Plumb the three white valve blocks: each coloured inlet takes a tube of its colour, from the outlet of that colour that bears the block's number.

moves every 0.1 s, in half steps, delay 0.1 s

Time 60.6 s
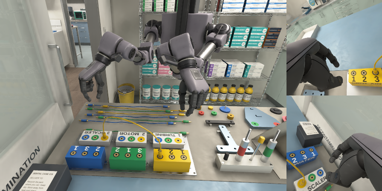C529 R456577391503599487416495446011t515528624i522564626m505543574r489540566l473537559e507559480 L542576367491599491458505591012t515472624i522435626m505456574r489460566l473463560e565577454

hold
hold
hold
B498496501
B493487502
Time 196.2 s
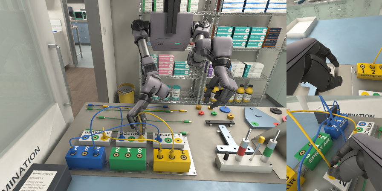C529 R503616384527570434404515476000t514538625i521551626m505545564r488543557l472540552e518593502 L567576378459590487462496592011t515472624i522435625m505457574r489460566l473462559e582565483

Ri498479490
Rt504520493
hold
hold
hold
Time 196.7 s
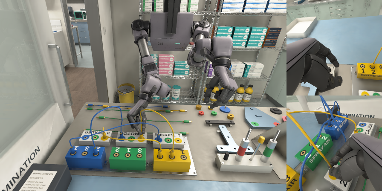C529 R503615383527571435404515476000t512539624i521550626m505545563r488543556l472541551e518592501 L567576379459590487462496592011t515472624i522435625m505457574r489460566l473462559e582565483

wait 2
Rt505516494i499483492m500500501l500499500 L500500500501504498500
R498496501t504506497i500495497m500499505r500499504l500498503 L499500502501506496500
Rt503494500i501509500m500499506r500499505l501497507 L499500504498510494500
Rt503490500i501513500m500498508r500497508l500499506 L498502507498514492500
R497494503t502489500i501514499m500499507r500498507l500499505 L500500506499516490500
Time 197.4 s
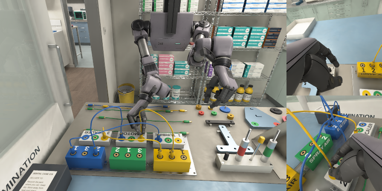C529 R503615383527571435404515476000t512538624i521552626m505544565r488542558l473539552e518592501 L567576379461591488464497593011t515472624i522435625m505457574r489460566l473462559e582565482

R497492505t501493500i501509500l500500503 L500498506499516490500
R494486510t500498500i500503500 L500498506499514490500
R492480515502500499500 L498500507499514490500
R486466526510500506500 L498500507499514490500
R482452534522500511500 L500498506497514490500
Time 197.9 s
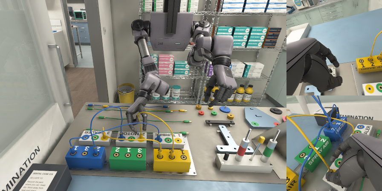C529 R502612386527571435404515476011t515528624i522565625m505543574r489540566l473538559e518593502 L567576381468594492478501598011t515472624i522435625m505457574r489460566l473462559e582565482

R480432541533500516500 L500498506497516490500
R475416544541498522500 L498500507499516490500
R461410540542492526500 L500500506499514490500
R447418533540484524500 L500498506499514490500
R427432520533470522500 L498500507499514490500
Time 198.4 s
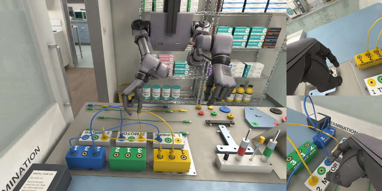C529 R495596396516589457403506477011t515528624i522565625m505543574r489540566l473538560e519586497 L567576383476597495491503600011t515472624i522435625m505457574r489460566l473462559e582565483

R414446505524460518500 L497498505497516490500
R406456499517454518500 L498500507497516490500
R406458497513452517500 L500500506499514490500
R410462496512454515500 L500500506499514490500
R415464494512458513500 L500500506500514492500
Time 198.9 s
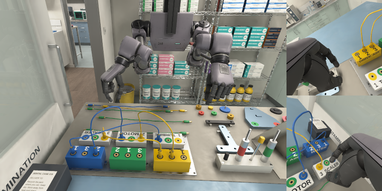C529 R473582399509598481416497446011t515528624i522565625m505543574r489540566l473538560e502579489 L567576384484599496505505600011t515472624i522435625m505457574r489460566l473462559e581565483

R434472495509468510500 L500500506500510494500
R460484498506478507500 L501500504499506496500
R482494501
hold
hold
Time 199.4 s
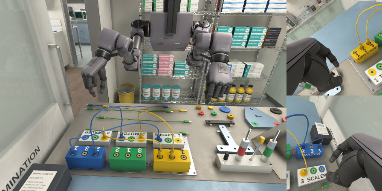C529 R459576398505599490433496426011t515528624i522565625m505543574r489540566l473538560e490574487 L567576386489599496513505599011t515472624i522435625m505457574r489460566l473462559e581565483

hold
R494518502500490506500
R488538503500478515500
R480566510502466522500
R476580511502456529500
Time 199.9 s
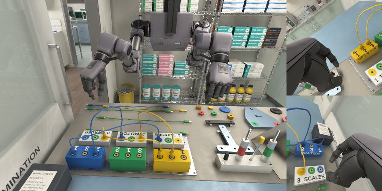C529 R457581399499599490441491420011t515528624i522565625m505543574r489540566l473538560e489578489 L567576386489599496513505599011t515472624i522435625m505457574r489460566l473462559e581565483

R471590514502450531500
R471592514500450531500
R470590512500450531500
R471592514503450532500
R471586514502452531500
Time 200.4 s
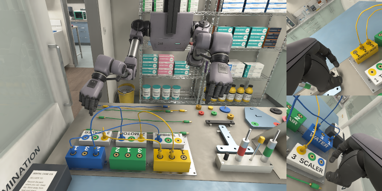C529 R448604402477596486484482403011t515528624i522565625m505543574r489540566l473538560e483594501 L567576386489599496513505599011t515472624i522435625m505457574r489460566l473462559e581565483

R475582513502456529500
R480562510499466521500
R487542506500476515500
R492518502
hold
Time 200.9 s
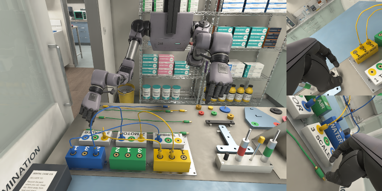C529 R443619404464591477518483403011t515528624i522565625m505543574r489540566l473538560e476601511 L567576386489599496513505599011t515472624i522435625m505457574r489460566l473462559e581565483

R500500500
R500500500500500500500
hold
R500500500
R502502499497500505500
R502506501495500512500
R505512503493500521500 L500500500
